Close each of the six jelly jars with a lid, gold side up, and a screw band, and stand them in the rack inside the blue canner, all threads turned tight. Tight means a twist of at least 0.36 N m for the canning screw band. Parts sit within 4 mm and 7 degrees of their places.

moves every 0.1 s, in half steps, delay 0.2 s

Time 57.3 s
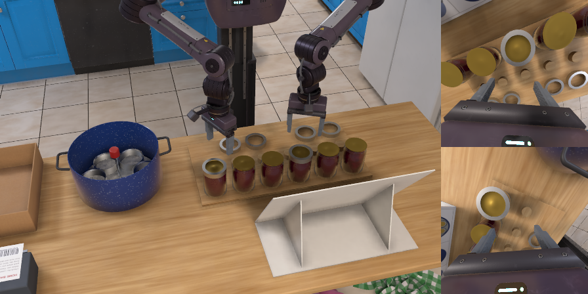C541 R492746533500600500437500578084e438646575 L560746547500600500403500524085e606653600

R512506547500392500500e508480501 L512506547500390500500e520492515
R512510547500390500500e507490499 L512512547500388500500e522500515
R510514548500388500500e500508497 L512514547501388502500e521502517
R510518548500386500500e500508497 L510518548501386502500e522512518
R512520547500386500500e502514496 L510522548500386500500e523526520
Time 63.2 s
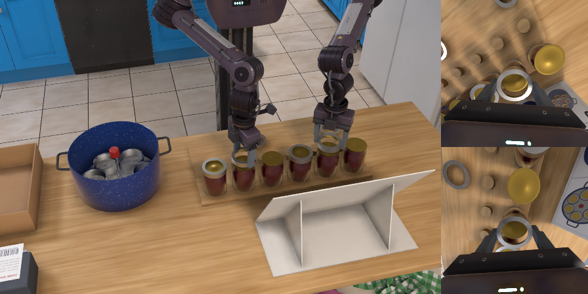C541 R510748520501600500547500412073e462648570 L577748534500600500591500458073e604652599

hold
L499498506
hold
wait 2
R500508503 L500506503
R498518504 L500516503
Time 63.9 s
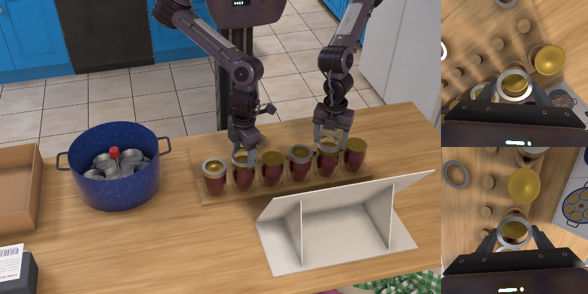C541 R510748520501600500547500412073e462648570 L577748534500600500591500458073e604652600

R498522504 L500524503
R500522503 L500524503
R498518504 L500516503
R498510504 L501508504
R498504504 L501504504
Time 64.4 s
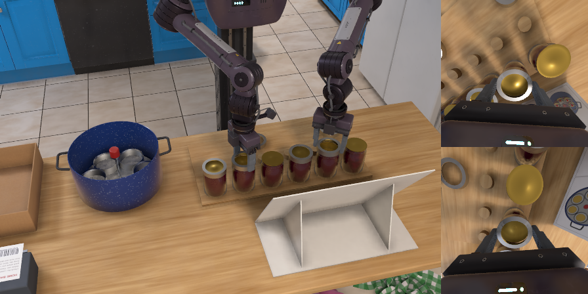C541 R510752520501600500547500412073e463651570 L577752534500600500591500458073e603655599

hold
hold
R498504504500508500500 L501504504500508500500
R498504504500522500500 L501504504500522500500
R498504504500544500500 L501504504502544499500
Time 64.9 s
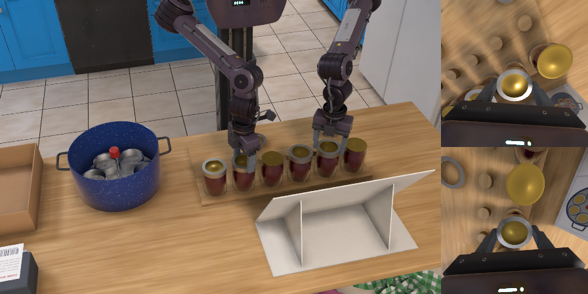C541 R510753520501600500547499412073e463652570 L577753534500600500591500458073e603656599

R498504504500564500500 L500504503502564499500e480488491
R498504504500584500500 L498504504500584500500
R498504504500600500500 L498504504500600500500
R500504503500606500500 L498504504500606500500
R500504503500608500500 L498504504500608500500e489504496
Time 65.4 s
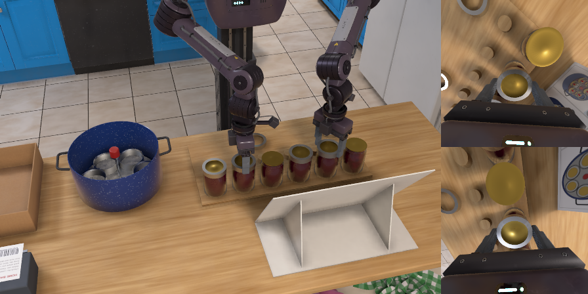C541 R510753520500600499501499400073e462655570 L577753534500600500561500421073e601652598

R500506503500610500500e508516501 L498504504500610500500e493510495
R500506503500612500500e510504500 L498504504500612500500e492508493
R500506503500610500500 L499504506500612500500e495508497
R500506503500610500500e510508500 L499504506500610500500e493508495
R501506504499610498500e506506501 L501504504500608500500e493506498
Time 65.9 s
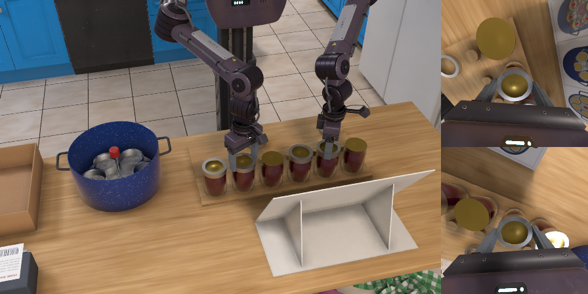C541 R510754520500600499415499447073e461659570 L577754534500600500465500406073e600650598

R501506504500610500500e507508499 L500504503500610500500e492510493
R501506504502610499500e511504501 L500504503500610500500e492506496
R501506504502610499500 L501504504500610500500e495506497
R501506504500610500500e510508500 L501504504500610500500e493506495
R501506504499610498500e509502498 L501504504500610500500e492510499
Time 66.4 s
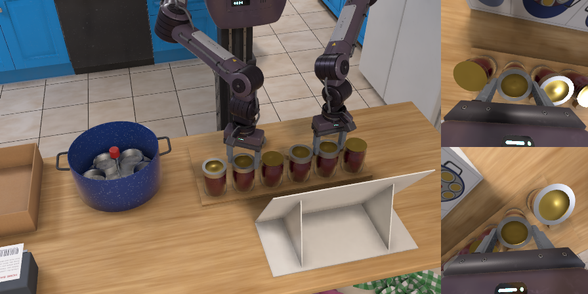C541 R510754520499600500411500545073e461659570 L577754534500600500402500482073e600651598

R501506504499610498500e507508499 L501504504500610500500e492510499
R500504503500610500500e508508501 L501504504500610500500e492508496
R500504503500608497500e507506499 L501504504500608500500e491506495
R500504503499606498500 L502504503500604500500e495508497
R501504502500594500500e511506501 L502504503500592500500
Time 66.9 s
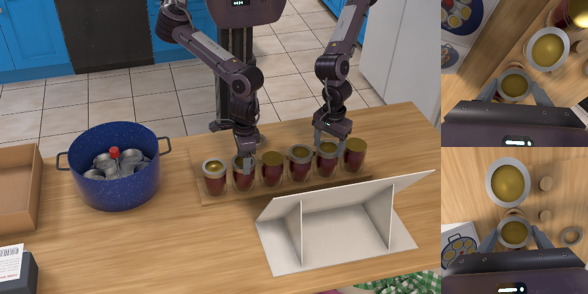C541 R510754520499600500493500600073e462660570 L577754534500600500434500576073e600651598

R500502503500574500500 L501502504500574500500
R500502503500550500500e508498501 L501502504500552500500
R500500503500532500511 L502500503500532500512
R500500503500516500500 L502500503500514500500
hold
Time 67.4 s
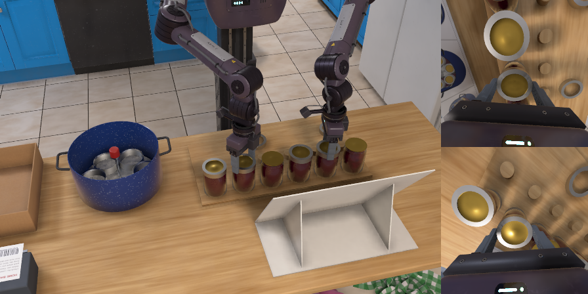C541 R510754520500600500564500577073e461660570 L577754534500600500505500600073e599649598

hold
hold
hold
R498496504 L498494504
R499484506 L498486504
